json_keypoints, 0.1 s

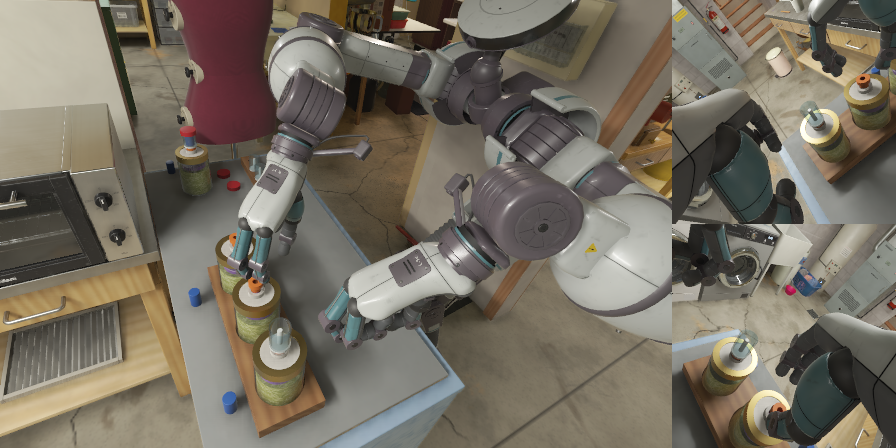R 731 364 242, 3 1 -100, 72 69 3, 47, tips 21 24 153, 34 92 155, 9 92 154. L 619 538 252, 0 0 -100, -100 -3 0, 23, tips 24 -28 133, 25 -88 135, 9 -54 92. Camera 783 772 673, -27 -71 -64, -96 27 11
{"right": {"points": [727.6, 362.8, 361.8, 706.7, 340.8, 241.0, 754.9, 387.5, 242.8], "thumb": [21.3, 24.4, 152.9], "index": [33.6, 91.9, 154.6], "middle": [8.8, 92.1, 153.9]}, "left": {"points": [618.6, 537.5, 372.2, 597.2, 537.0, 252.1, 640.4, 538.1, 252.2], "thumb": [24.4, -27.7, 133.1], "index": [25.3, -88.4, 134.7], "middle": [8.7, -54.1, 92.5]}}

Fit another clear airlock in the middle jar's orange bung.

{"right": {"points": [726.4, 310.8, 351.9, 703.4, 288.9, 231.4, 752.7, 334.5, 232.4], "thumb": [21.3, 24.0, 152.9], "index": [33.6, 92.4, 154.7], "middle": [8.7, 92.9, 153.9]}, "left": {"points": [618.2, 538.3, 372.1, 596.5, 537.8, 252.1, 640.1, 539.0, 252.1], "thumb": [24.5, -27.7, 133.1], "middle": [8.7, -54.2, 92.6]}}
